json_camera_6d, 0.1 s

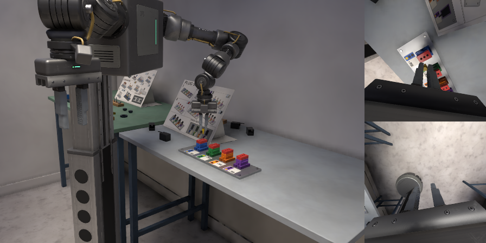R -215 -2 611, -2 96 27, -65 19 -73, 28. L 95 28 1394, -2 97 26, 100 3 -6, 11. Base. Camera 503, 2 -97 -26
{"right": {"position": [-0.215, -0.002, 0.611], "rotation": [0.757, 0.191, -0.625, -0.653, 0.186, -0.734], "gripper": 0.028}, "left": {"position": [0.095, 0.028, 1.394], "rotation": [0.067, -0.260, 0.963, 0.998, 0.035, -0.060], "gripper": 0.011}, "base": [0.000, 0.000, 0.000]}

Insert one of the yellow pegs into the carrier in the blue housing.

{"right": {"position": [-0.214, -0.002, 0.611], "rotation": [0.757, 0.191, -0.625, -0.653, 0.187, -0.734], "gripper": 0.028}, "left": {"position": [0.082, 0.047, 1.399], "rotation": [0.079, -0.257, 0.963, 0.997, 0.037, -0.071], "gripper": 0.000}, "base": [0.000, 0.000, -0.001]}
